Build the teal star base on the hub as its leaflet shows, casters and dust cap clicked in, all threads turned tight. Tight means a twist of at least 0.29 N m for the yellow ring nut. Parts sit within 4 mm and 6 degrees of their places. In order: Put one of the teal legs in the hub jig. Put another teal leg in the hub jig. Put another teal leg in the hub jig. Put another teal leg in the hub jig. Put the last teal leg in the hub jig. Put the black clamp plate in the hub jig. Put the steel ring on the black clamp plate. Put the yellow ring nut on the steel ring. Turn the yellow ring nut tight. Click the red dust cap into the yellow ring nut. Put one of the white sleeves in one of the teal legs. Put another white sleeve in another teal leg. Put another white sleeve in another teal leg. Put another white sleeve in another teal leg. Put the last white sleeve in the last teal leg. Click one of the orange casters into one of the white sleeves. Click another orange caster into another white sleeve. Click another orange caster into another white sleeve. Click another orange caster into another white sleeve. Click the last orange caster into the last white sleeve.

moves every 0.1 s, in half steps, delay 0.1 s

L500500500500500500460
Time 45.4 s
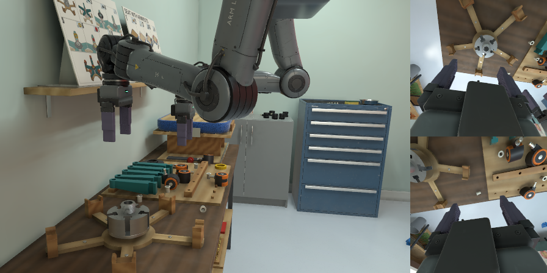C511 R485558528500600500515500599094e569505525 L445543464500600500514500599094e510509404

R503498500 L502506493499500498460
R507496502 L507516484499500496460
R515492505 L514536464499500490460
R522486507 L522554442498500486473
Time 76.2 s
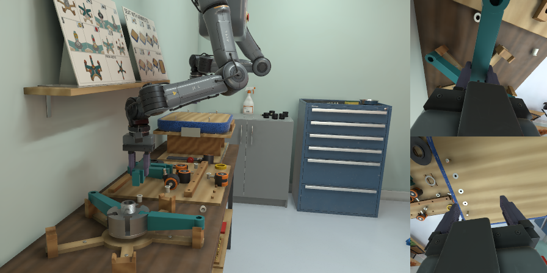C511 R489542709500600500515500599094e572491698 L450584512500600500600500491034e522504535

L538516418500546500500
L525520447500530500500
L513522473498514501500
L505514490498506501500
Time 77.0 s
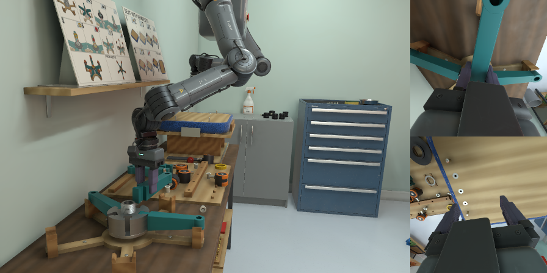C511 R489542709500600500515500599094e572491698 L459589493499600500590500456034e526496520

L499518498
L499520498
L501516502
hold
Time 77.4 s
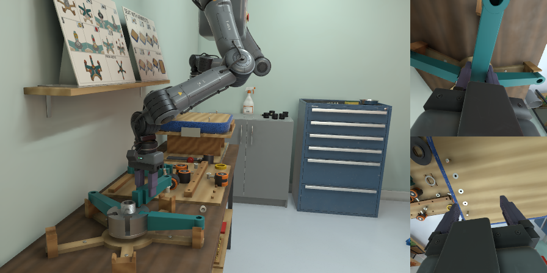C511 R489542709500600500515500599094e572491698 L459593493500600501590500456034e525496519

L500502500
hold
hold
L500516500
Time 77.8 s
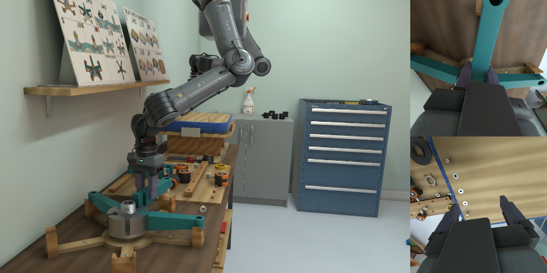C511 R489542709500600500515500599094e572491698 L459594493500600500590500456034e525496519

L500536500
L500544500
L499540498500500500513
L500522500
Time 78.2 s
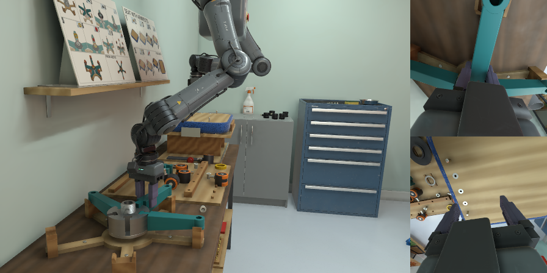C511 R489542709500600500515500599094e572491698 L459602493500600501590500456034e522497519

L500506500
hold
hold
hold
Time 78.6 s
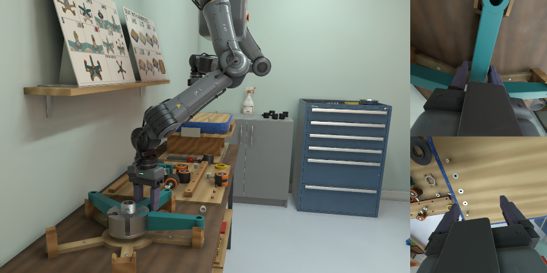C511 R489542709500600500515500599094e572491698 L459604493500600501590500456047e521497519

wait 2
L500484500e508502506
L498468501
L500458503500498500500
L497454508500496500500
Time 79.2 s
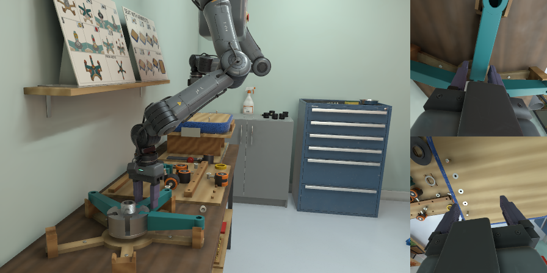C511 R489542709500600500515500599094e572491698 L459600493500600501590500456047e522497520

L489458528500488500500
L481468548500478500500
L473474576500464500500e495532562
L467476597500454500500e491540584
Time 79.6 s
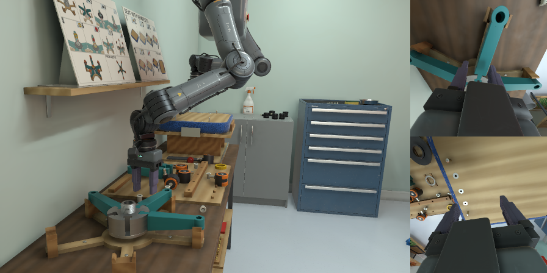C511 R489542709500600500515500599094e572491698 L456591499500600500594500465047e525498524

L467482612500448500500e491536594
L471486614500444500500e494528597
L475490616500442500500
L481496616500444500500
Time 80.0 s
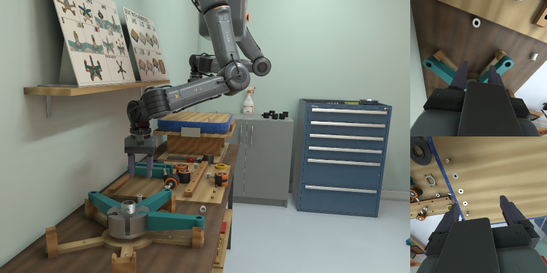C511 R489542709500600500515500599094e572491698 L449586522500600500600500503047e524506544

L484500616502442499500
L490504617502442499500
L494508619500442500500
L501512618498440501500
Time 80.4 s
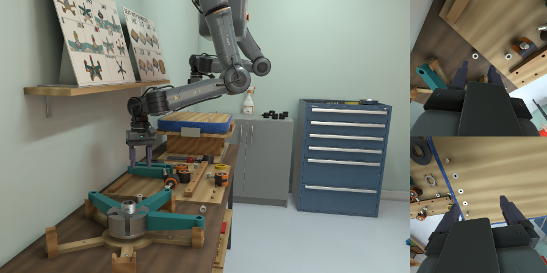C511 R489542709500600500515500599094e572491698 L445586548500600501589499546047e527507555

L505516617501440502500
L509520616501440502500
L514524615500440500500
L521528611500442500500
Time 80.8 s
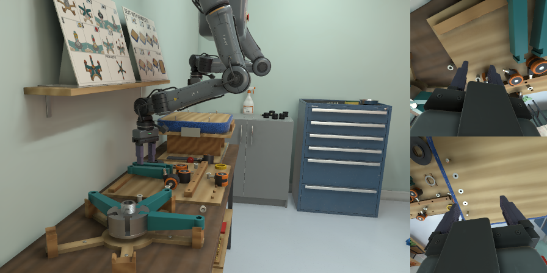C511 R489542709500600500515500599094e572491698 L445589574500600500559500581047e528506551

L523532601501448502500
L523532583501456502500
L520526557500468500500
L512520532500482500500
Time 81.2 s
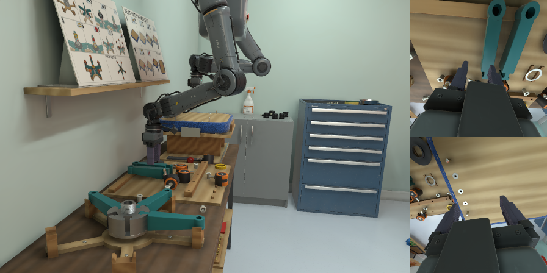C511 R489542709500600500515500599094e572491698 L449596596499600500522500598047e522508553

L505512515
hold
hold
hold
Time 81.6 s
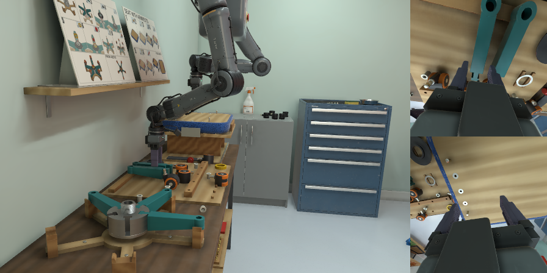C511 R489542709500600500515500599094e572491698 L451599600499600500514500599047e521509555

L500510500
L502522499
L499532498502502499500
L500538500
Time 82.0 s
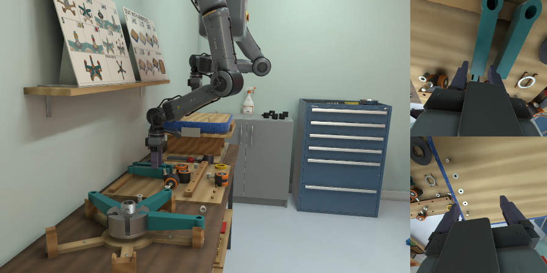C511 R489542709500600500515500599094e572491698 L451603600500600500514500599047e520509556

L498534501500500500500
L500526500
hold
L500504500
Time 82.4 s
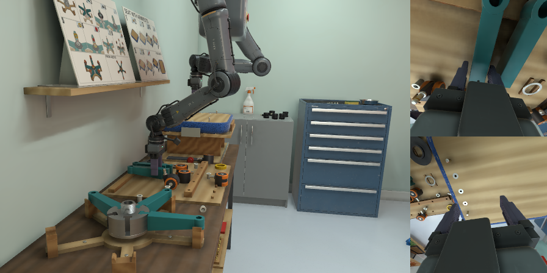C511 R489542709500600500515500599094e572491698 L451609600500600500515500599047e518510559

L500500500
L500500500500500500460
L500500500500500500460
L500500500500500500460
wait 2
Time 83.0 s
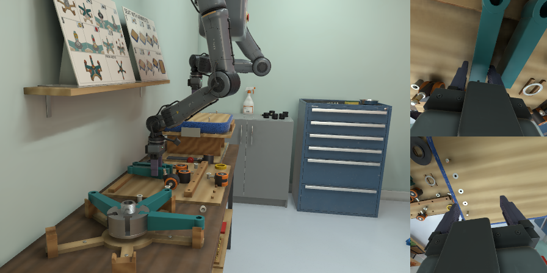C511 R489542709500600500515500599094e572491698 L451609600500600500515500599044e518510559

L500500500500500500463
hold
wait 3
L500484500
L499460496500498500500
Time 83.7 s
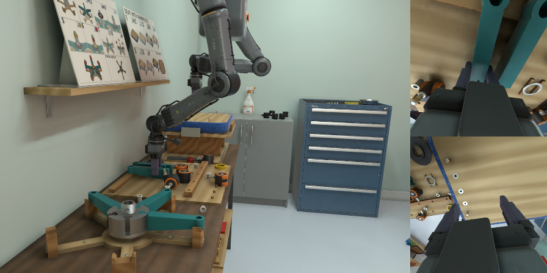C511 R489542709500600500515500599094e572491698 L451609600500600500515500599034e518510559

L494428484500494500500
L489404465500488500500
L481400440500478500500
L478408419500468500500
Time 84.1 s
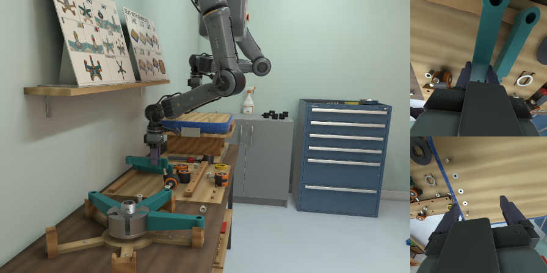C511 R489542709500600500515500599094e572491698 L450595596500600500510500599034e523508554

L476424402500462500500
L476436392498460501500
L478448388498456501500
L479458381500454500500
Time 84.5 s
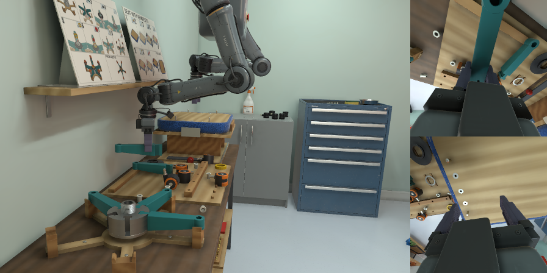C511 R489542709500600500515500599094e572491698 L445577576500600501483499599034e532505555

L483466375500454500500
L486472375497454500500
L489480373497454500500
L492486370498452501500
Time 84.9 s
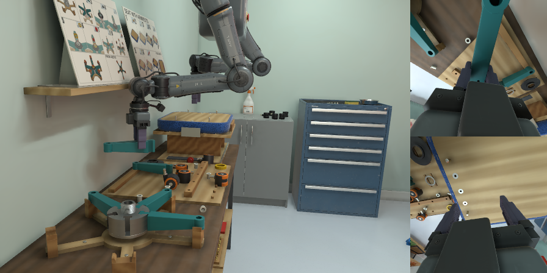C511 R489542709500600500515500599094e572491698 L443569549500600501450499586034e530506566

L494490370498452501500
L496494369497452500500
L500500368499454498500
L503506368500454500500
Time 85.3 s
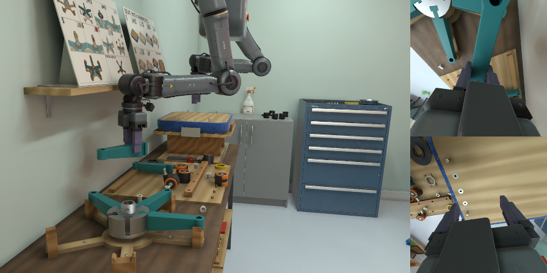C511 R489542709500600500515500599094e572491698 L442567521500600500422499563034e518509569

L506510371498452501500
L509514372497452500500
L513522370497454500500
L516526371497456500500
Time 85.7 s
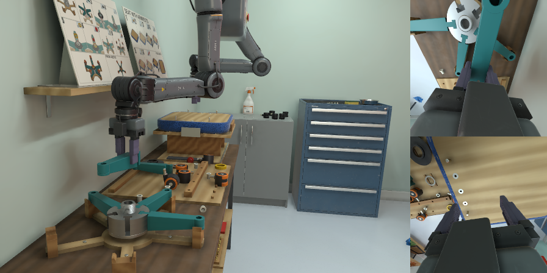C511 R489542709500600500515500599094e572491698 L445569492500600500405500531034e502511560

L518534377500456500500
L520542382500458500500
L520554394497464500500
L520562409497470500500
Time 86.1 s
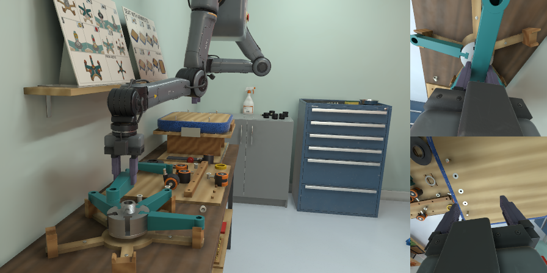C511 R489542709500600500515500599094e572491698 L449577465500600501400500499034e487509544

L513556444497480500500
L506542474497490500500
L502524493
L499506498
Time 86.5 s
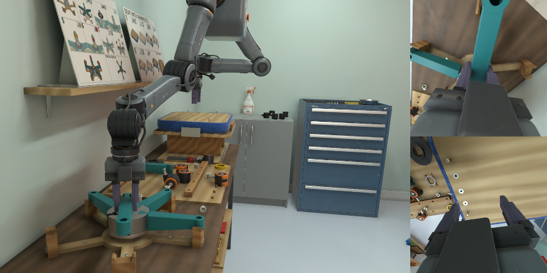C511 R489542709500600500515500599094e572491698 L453588452500600500402500483034e480504532

hold
hold
L498510501
L498520501
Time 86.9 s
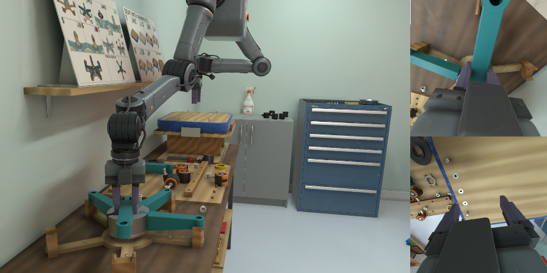C511 R489542709500600500515500599094e572491698 L453589452500600499401500483034e479503532

L500520500502500499500
L500516500
L500508500
hold
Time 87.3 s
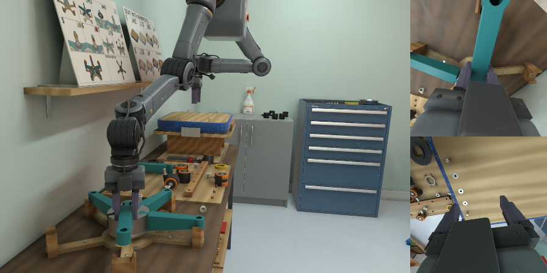C511 R489542709500600500515500599094e572491698 L453593452500600501401501483034e478502529

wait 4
L500498497
hold
hold
L500518497
